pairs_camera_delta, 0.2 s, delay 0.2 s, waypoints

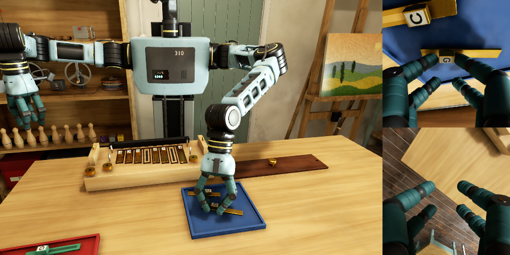R -453 -18 654, 0 92 40, 80 24 -54, 27, tips 19 -22 131, 19 22 131, -19 22 131, -19 -22 131. L 57 194 578, -9 99 3, 97 10 -21, 19, tips 18 18 131, 19 -18 131, -19 -15 131, -19 16 131. Base. Camera 442, 1 -92 -40

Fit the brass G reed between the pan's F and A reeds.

R: position x=+1 y=+1 z=-1 grip=+1 thumb thumb_x=+0 thumb_y=+0 thumb_z=+0 index index_x=+0 index_y=+0 index_z=+0 middle middle_x=+0 middle_y=+0 middle_z=+0 ring ring_x=+0 ring_y=+0 ring_z=+0 | L: position x=+0 y=+3 z=+1 rotation rx=+0.4 ry=+0.6 rz=+0.5 grip=-1 thumb thumb_x=+1 thumb_y=+1 thumb_z=+0 index index_x=+0 index_y=+0 index_z=+0 middle middle_x=+0 middle_y=+8 middle_z=+0 ring ring_x=+0 ring_y=-6 ring_z=+0 | base forward=+0 left=+0 turn_left=+0.0
